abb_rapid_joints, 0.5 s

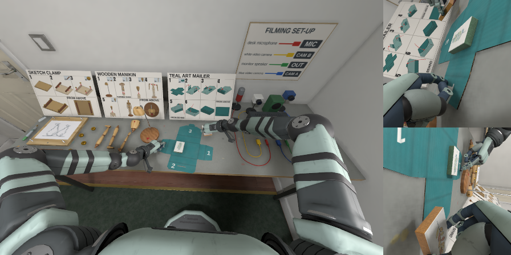R joints 100 20 32 77 -17 -13 -129, 615 -61 52, 62 14 -77, -23 97 0, 30, tips 12 9 104, 12 66 105, 5 38 53, -8 35 47. L joints 90 59 41 114 -14 32 -108, 491 224 2, 34 7 -94, -79 56 -24, 0, tips 28 -66 79, 24 -92 102, 4 -34 54, -9 -32 49. Torso joints 734. Base. Camera 131 5 665, 63 3 -78, 5 -100 0
T_ROB_R: MoveAbsJ [99.8,19.9,31.6,76.8,-17.0,-12.9,-128.9], vmax, fine, tool0;
T_ROB_R: g_MoveTo 30.2;
T_ROB_R: Set_thumb [11.9,9.2,104.4];
T_ROB_R: Set_index [12.0,66.4,105.2];
T_ROB_R: Set_middle [5.4,37.7,53.1];
T_ROB_R: Set_ring [-8.2,34.7,47.4];
T_ROB_L: MoveAbsJ [89.6,58.9,41.2,113.9,-13.7,31.7,-107.5], vmax, fine, tool0;
T_ROB_L: g_MoveTo 0.0;
T_ROB_L: Set_thumb [27.8,-65.9,79.5];
T_ROB_L: Set_index [24.2,-92.3,101.7];
T_ROB_L: Set_middle [4.2,-34.2,53.7];
T_ROB_L: Set_ring [-8.6,-31.6,49.4];
Set_torso [733.7];
Set_base [0.0,0.0,0.0];

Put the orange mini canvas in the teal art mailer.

T_ROB_R: MoveAbsJ [104.5,17.1,36.1,108.6,-6.1,29.7,-118.4], vmax, fine, tool0;
T_ROB_R: g_MoveTo 15.2;
T_ROB_R: Set_thumb [13.0,24.7,102.6];
T_ROB_R: Set_index [14.3,51.8,102.3];
T_ROB_R: Set_middle [5.4,37.7,53.0];
T_ROB_R: Set_ring [-8.2,35.6,46.5];
T_ROB_L: MoveAbsJ [89.4,58.7,41.2,113.6,-13.9,31.6,-107.5], vmax, fine, tool0;
T_ROB_L: Set_thumb [28.1,-65.4,80.2];
T_ROB_L: Set_middle [4.2,-34.2,53.6];
T_ROB_L: Set_ring [-8.7,-31.8,49.6];
Set_base [0.1,0.0,0.0];
